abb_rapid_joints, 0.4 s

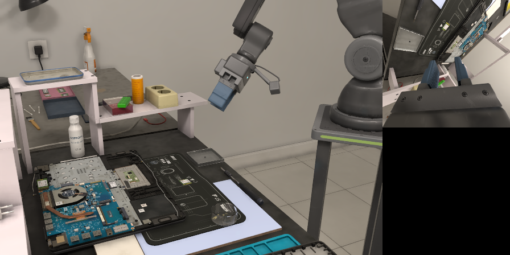R joints 16 17 133 73 37 -83, 321 5 177, 38 49 -78, -16 87 47, 36. Camera 42 901 477, 34 -87 -36, -93 -36 0
MoveAbsJ [15.6,17.4,133.1,72.9,37.3,-82.6], vmax, fine, tool0;
g_MoveTo 35.9;

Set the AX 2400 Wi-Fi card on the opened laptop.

MoveAbsJ [7.6,21.0,129.9,62.0,31.4,-93.7], vmax, fine, tool0;
